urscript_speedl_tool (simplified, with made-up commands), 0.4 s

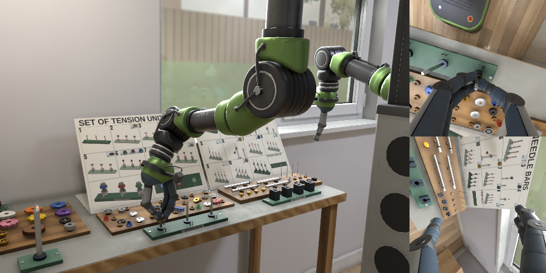R 358 167 1231, -28 72 64, -40 -69 60, 126, tips 0 -75 146, 12 74 147, -12 74 147. L -109 368 866, 4 100 4, -71 6 -70, 0, tips 0 8 145, 12 -9 147, -12 -8 146. Base. Camera 423, 0 19 98, 100 -2 0

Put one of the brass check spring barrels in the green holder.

right: speedl(in_tool([0.000, 0.000, 0.000, 0.00, 0.00, 0.00]), a=5)
right: rq_move(0)
right: set_thumb([0.000, 0.000, 0.000])
right: set_index([0.000, 0.000, 0.000])
right: set_middle([0.000, 0.000, 0.000])
left: speedl(in_tool([0.001, 0.002, 0.008, 0.00, 0.00, 0.00]), a=5)
left: rq_move(255)
left: set_thumb([0.000, 0.000, 0.000])
left: set_index([0.000, 0.000, 0.000])
left: set_middle([0.000, 0.000, 0.000])
set_base([0.000, 0.000, 0.000])
